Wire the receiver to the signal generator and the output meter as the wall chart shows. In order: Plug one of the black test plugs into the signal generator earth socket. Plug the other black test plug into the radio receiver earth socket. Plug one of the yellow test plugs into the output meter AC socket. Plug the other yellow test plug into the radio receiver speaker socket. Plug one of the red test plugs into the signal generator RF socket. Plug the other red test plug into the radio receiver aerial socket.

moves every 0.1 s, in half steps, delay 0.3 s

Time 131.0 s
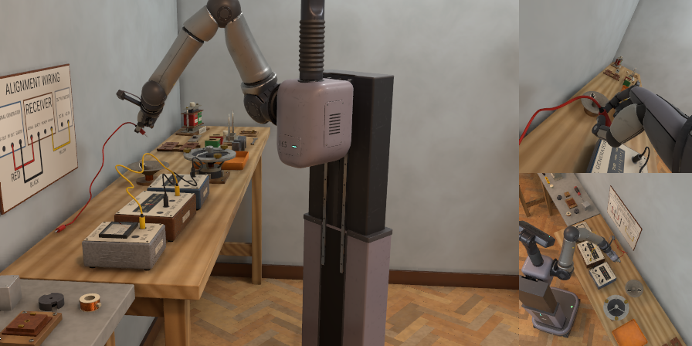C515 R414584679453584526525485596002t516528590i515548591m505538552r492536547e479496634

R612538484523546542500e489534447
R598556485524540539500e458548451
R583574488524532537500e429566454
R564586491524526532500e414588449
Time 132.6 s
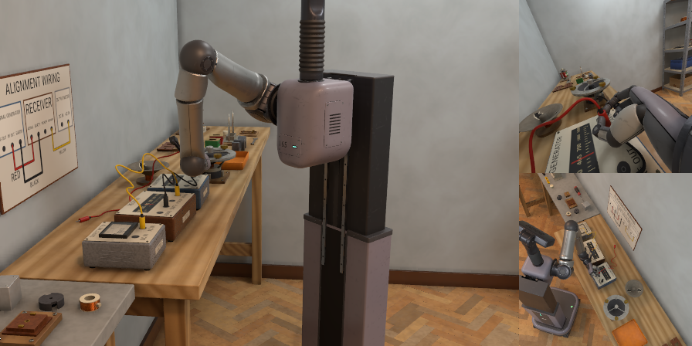C515 R446609676443542570574489567003t515528591i516548592m505538552r492536547e462525610

R491526501
R512522504
R529512505
R535502506
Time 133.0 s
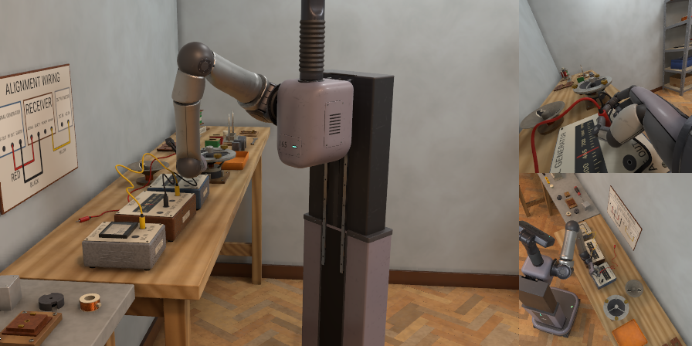C515 R443612676443543570574489567003t515528591i516548592m505538552r492536547e460527611

R529498505
R510498501
R492498498
R485498495
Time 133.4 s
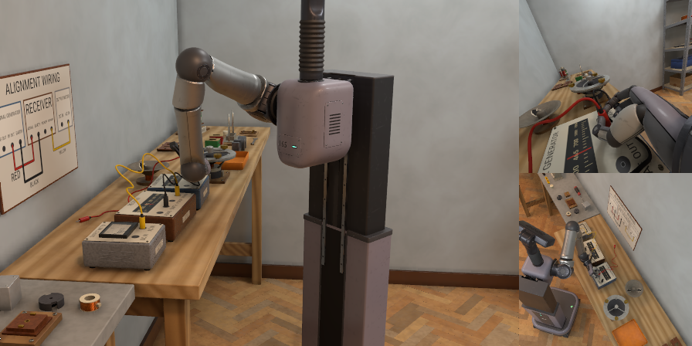C515 R448613677443542570574489567003t515528591i516548592m505538552r492536547e460529609

R486498497
R493498497
hold
hold
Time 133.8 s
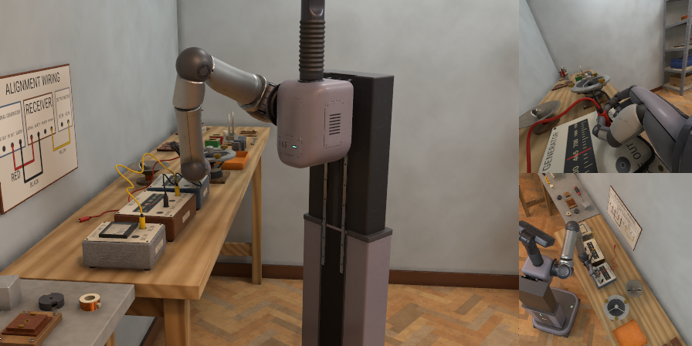C515 R446613677443543570574489567003t515528591i516548592m505538552r492536547e460529610

R502498499
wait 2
R508498497504500514500
R511500495508500526500e507522481
R511502495507500524500e501522487
R508504497505500516500e492516498
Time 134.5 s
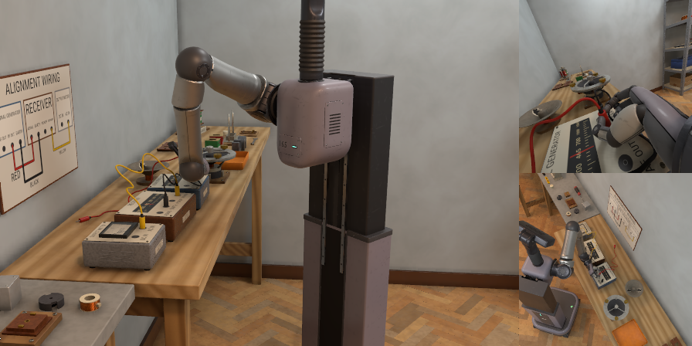C515 R446613676443542570574489567003t515528591i516548592m505538552r492536547e460529610

R504506499502500506500e491510504
R503508501t503507497
R502508499
R502506499
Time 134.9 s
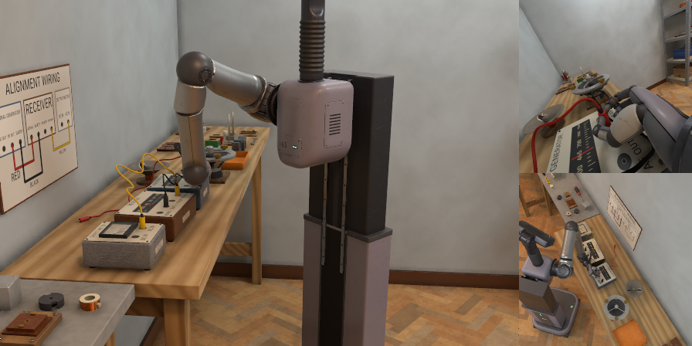C515 R447613676438533571575496566003t515528591i516548592m505538552r492536547e460532608

R502504499
hold
Rt499507497i501493497
hold
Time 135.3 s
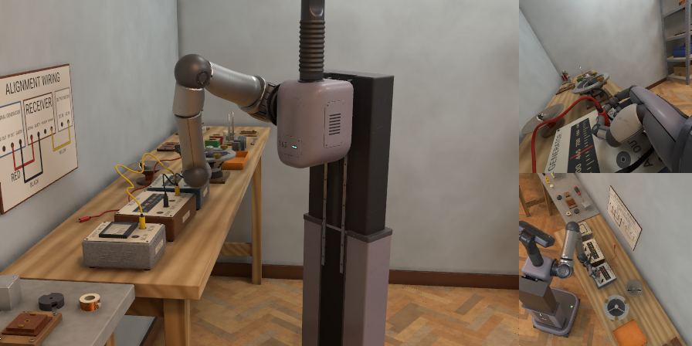C515 R447615676438533572575496566003t516528590i516548592m505538552r492536547e459534608

hold
R502504499t501511495i502490494m500500501
R502506499t501516491i503485490
R502508499t502520488i503482487
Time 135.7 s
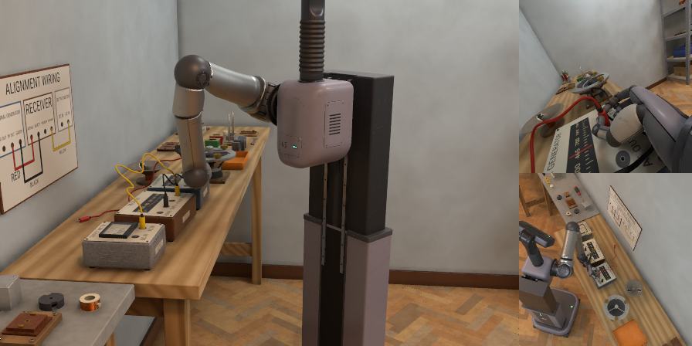C515 R447615676438533571575496566003t515528590i516548592m505538552r492536547e459534608

Rt502522486i502480485
Rt503525483i504478482
Rt504527481i506476480m500500499
R502500499t504528479i506475478
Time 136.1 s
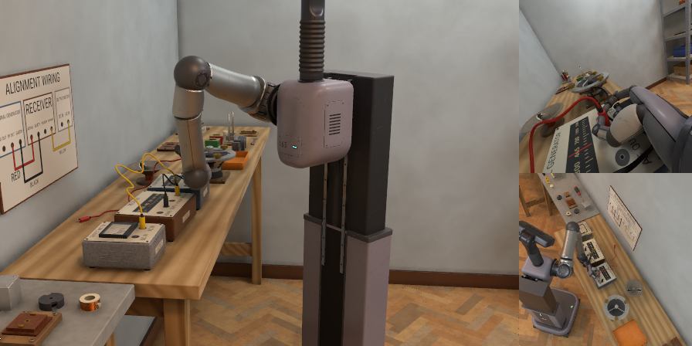C515 R447616676438533572575496566002t515528590i516548591m505538553r492536547e459535608

hold
Rt504528478
hold
R502502499
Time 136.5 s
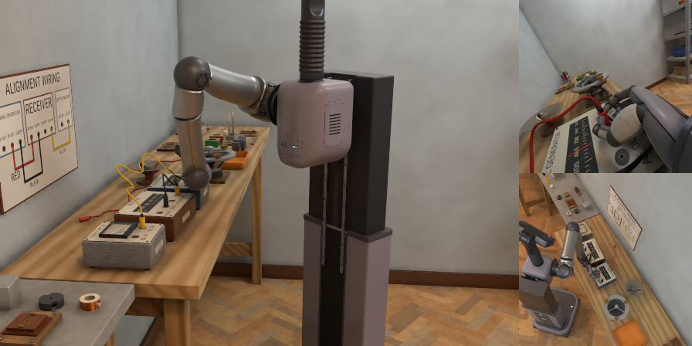C515 R447616676438533572575496566002t515529591i515548592m505538553r492536547e458535608

R502506499
R502508499
hold
hold
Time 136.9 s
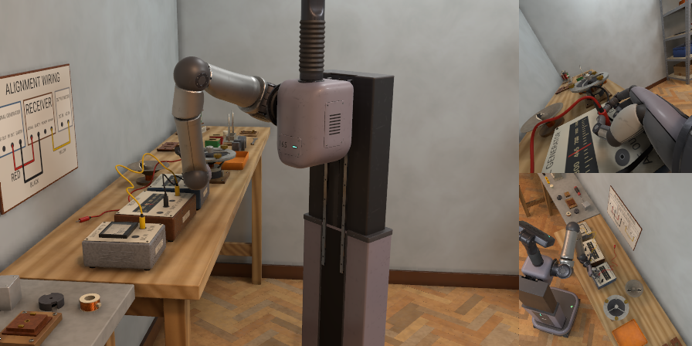C515 R447616676438532572575496566001t515529591i515548592m505538552r492536547e458535608

hold
hold
R503500498t503526480i506474478
R503496498t503524483i506476481
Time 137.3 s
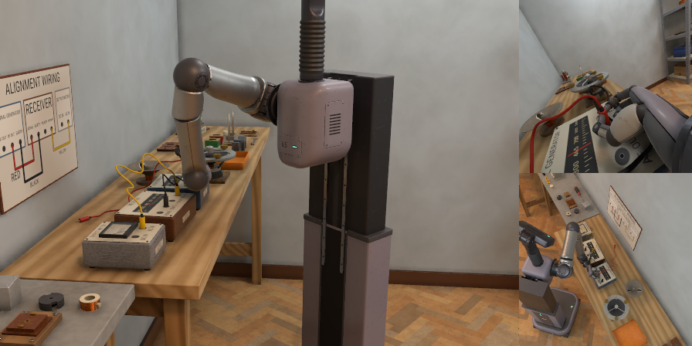C515 R447616676438532572575496566001t516530590i515548592m505538552r492536547e458535608

R503494498t501518488i504482487m500499502r500500502
Rt499505497i501495496m500498506r500498505
Rt499495501i500506499m500499506r500499506
Rt499494501i499507499m500499507
R502498499t500494500i499508500m500500505r500499505
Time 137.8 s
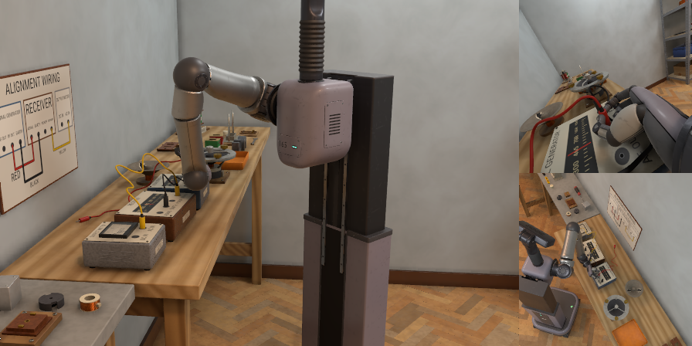C515 R447616676438533571575496566001t516529591i515548592m505538553r492536548e458535608

Rt500497499i499504500r500499503
Ri500501500
R500496500t500501500i500499500
R499484498
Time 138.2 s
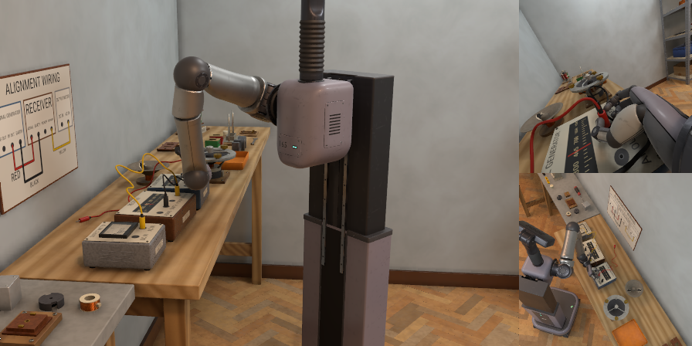C515 R447616676438533572575496566010t515523591i515556591m505536561r492534554e459535608

R499474498t500504500i500496500
R499474498t500504500i500495500
hold
Rt500502500i501495500
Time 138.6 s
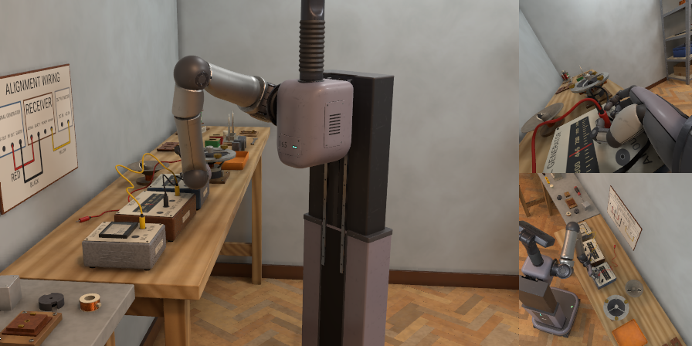C515 R446614676438533571575496566009t515524591i515555591m505536562r492534555e459533608

Rt500502500i501495500
Ri501495500
Rt500497500i500495500
Ri500495500
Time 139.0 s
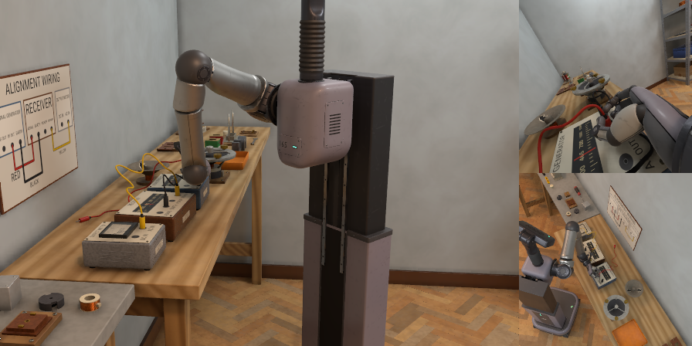C515 R446612676438533571575496566002t515528591i515549592m505536562r492534555e460531609

Rt500501499i500499499
Rt500506498i500498498m500500499r500500499
Rt501509497i501496496m500500497r500500497
Ri501495497
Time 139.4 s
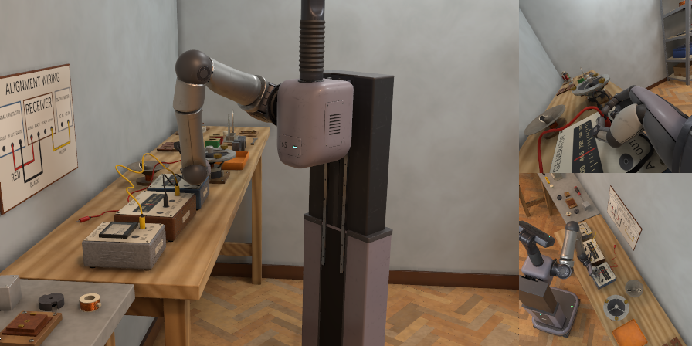C515 R446612676438533572575496566002t515526591i516545592m506536562r492534555e460531609

Rm500500497
Rm500500497r500500498
Rr500500498
Rt500505498i501495498m500500497r500500498
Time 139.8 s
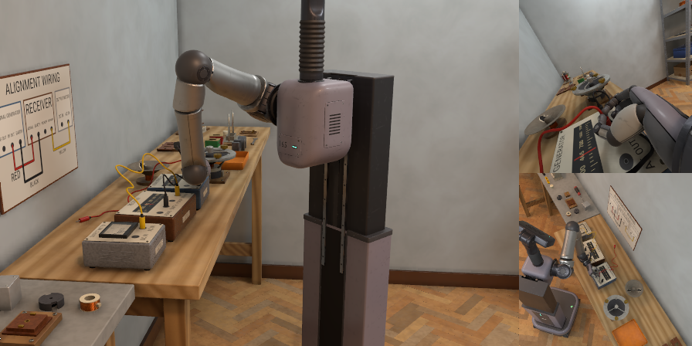C515 R446612676438533571575496566000t515530590i516544591m506536559r492534552e460531609

Rr500500498
Ri501494497m500500497r500500498
Rt501506498r500501498
R500502500m500501498r500501498
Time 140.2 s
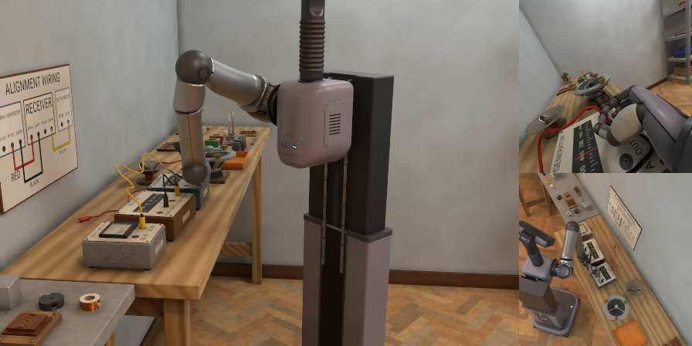C515 R446612676438533571575496566000t515531590i516544591m506536556r492534550e460531609

R500508500i501494497
R500512500t500507497r500501499
R501516497
R501518497
R499522498
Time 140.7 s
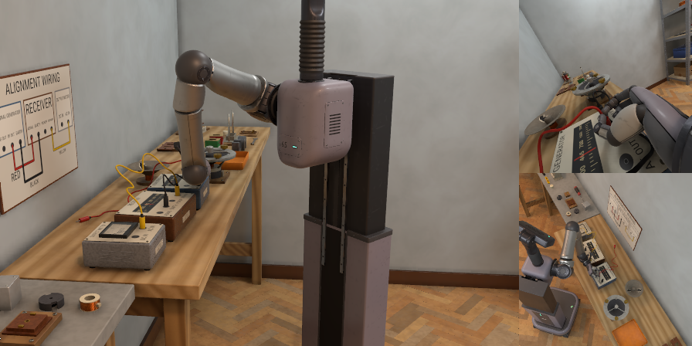C515 R446613676438532572575496566000t515531590i516544591m506537553r492535548e459532609

R500522500
R499522498
R499522498
hold
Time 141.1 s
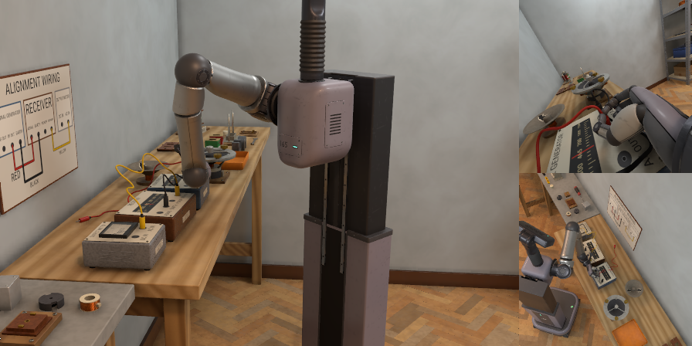C515 R446614676438532572575496566000t516531590i516545592m506537553r492535547e458534608

hold
hold
R498506497
R498494497t499506498r500501499
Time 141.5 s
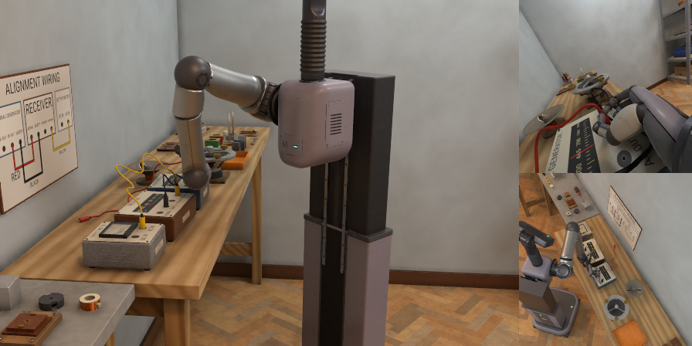C515 R447615676438531572575495566000t517531589i516544591m506537553r492536547e458535608

R498492497t499503499i501497498m500500502r500500501
Rt498497500i499505499m500500505r500499504
Rt499493501i499509500m500501506r500498508
Rt499492502i499510500m500499507
Rt499494501m500498504
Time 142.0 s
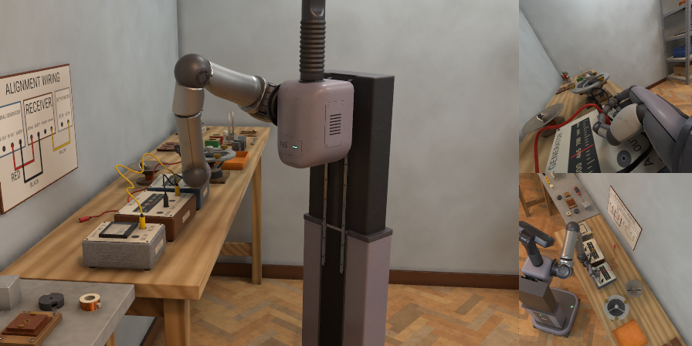C515 R446614676438533571575496566000t516531590i516545592m506537554r492536547e459533609

Rt500498500i500503500m500499503r500500502
hold
R505496497t500498500i500502500
R515482483i499502500
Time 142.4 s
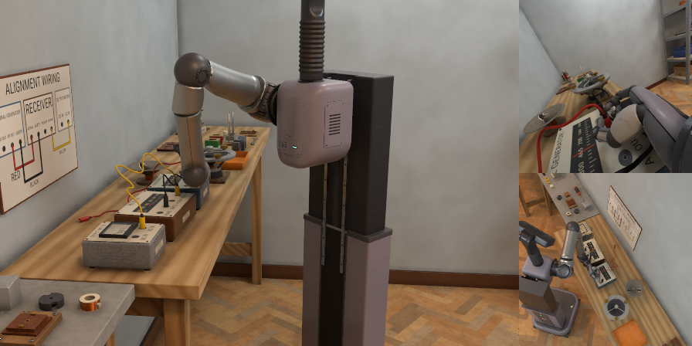C515 R446614676438533571575496566010t515524591i515555592m506536561r492534555e459532609

R530460469
R532422462
R526390464
R492382462
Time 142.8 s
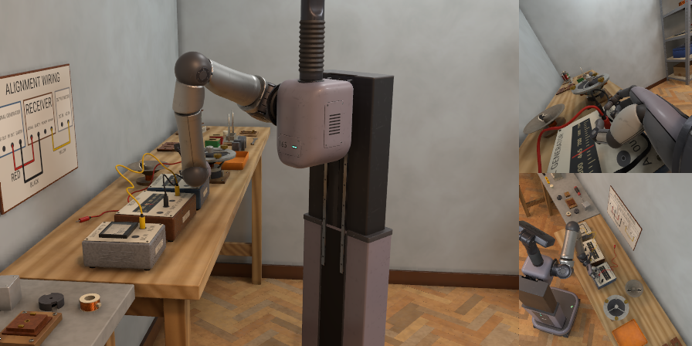C515 R448612674438533571575496566012t515522591i514557592m506537562r492534556e461530609

R454396456
R414430449
R389460444499502498500
R389484448491506497500
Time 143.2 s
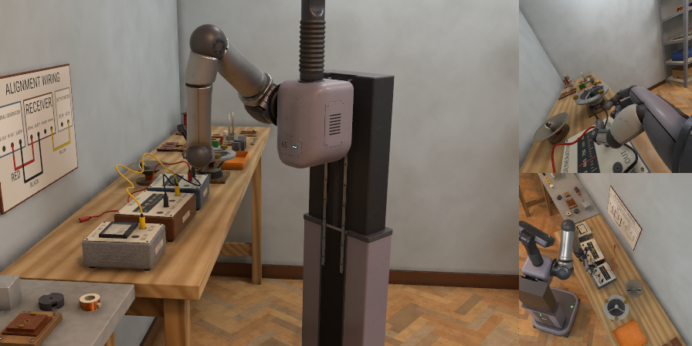C515 R448595667438533571574496567013t515522591i514558592m506537562r492534556e471512615

R408494458479512494500
R439496473460520490500
R468494488446528488500
R483490497435534485500
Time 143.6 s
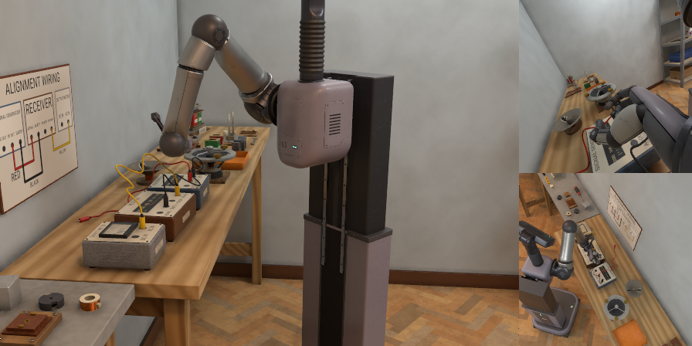C515 R431590659441537572577498564013t515522591i514558592m506537562r492534556e468510620

R491492501431536483500
R491492501430536481500
R492494503430536481500e491484628
R492494503431536483500
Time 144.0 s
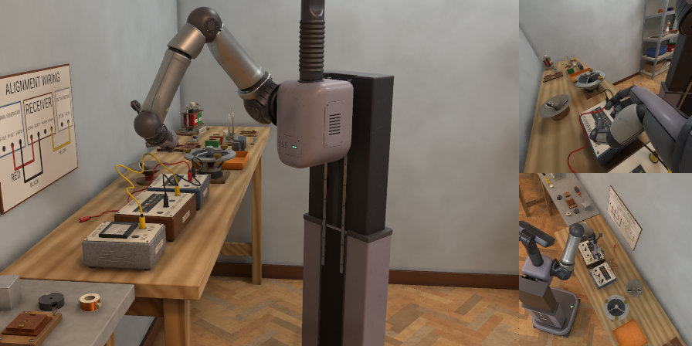C515 R427590657457564564587510549013t515522591i514558592m506537562r492534556e464504637

R488494501432538485500
R460496486437540491500
R425500470444546499500e456550579
R395504457451552506500e438574572
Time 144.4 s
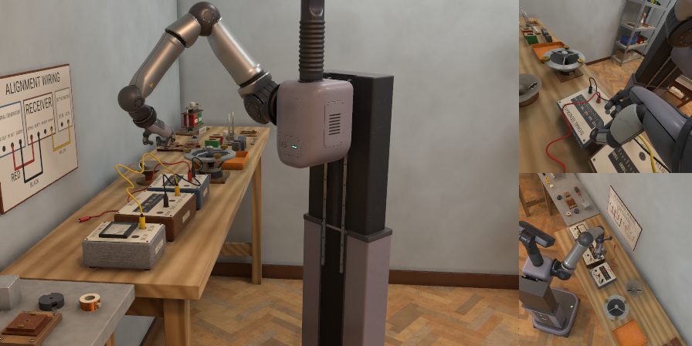C515 R426590657476588541596515525013t515522591i514558592m506537562r492534556e463502658

R384508452454558511500e433592573
R384512452454562514500e439600574
R392518456454564514500e447606569
R400530461452566515500e455606563
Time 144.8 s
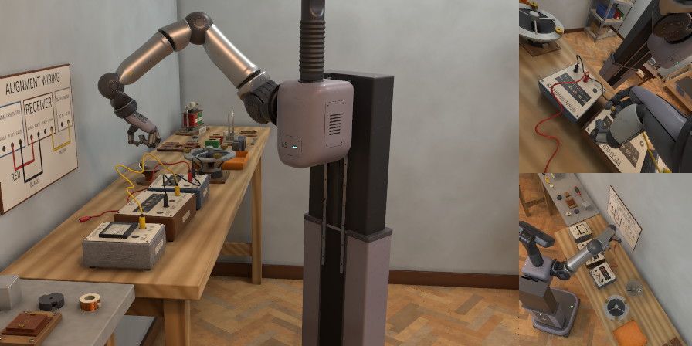C515 R412591650483597518598518493013t515522591i514558592m506537562r492534556e454512671

R408546462452566515500e466606558
R421570468452566515500e478608560
R435590474452566515500e488614565
R449612476454564514500e499614563
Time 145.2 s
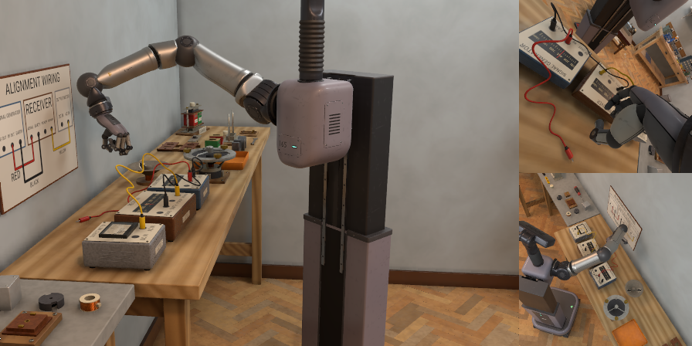C515 R395596643480598499587518454013t515522591i514558592m506537562r492534556e446528681

R459622482456560513500e505608554
R470616487466548510500e507588536
R480598492477532508500e502566518
R490566492487518506500e499542506
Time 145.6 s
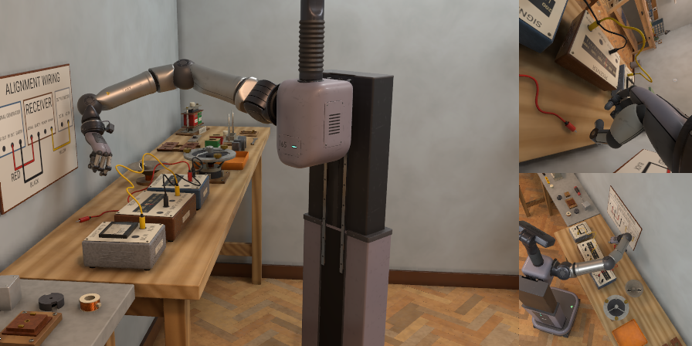C515 R385612639470594483564506424013t515522591i514558592m506537562r492534556e445546690

R497536492e497524499
R501514494
hold
hold
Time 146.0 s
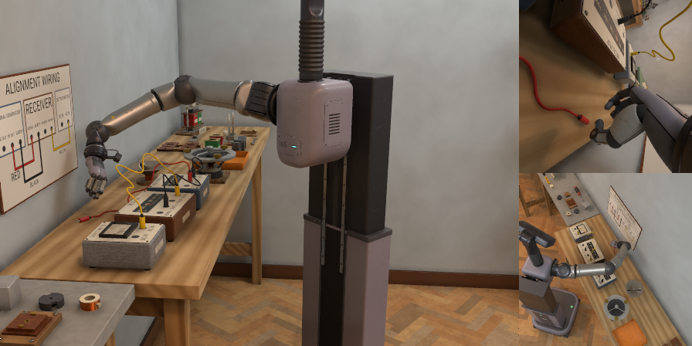C515 R382625638464591478552500415013t515522591i514558592m506537562r492534556e445555692

hold
R497520495502496499500
R491542489502492499500
R484562487502490499500
R481568482502490499500
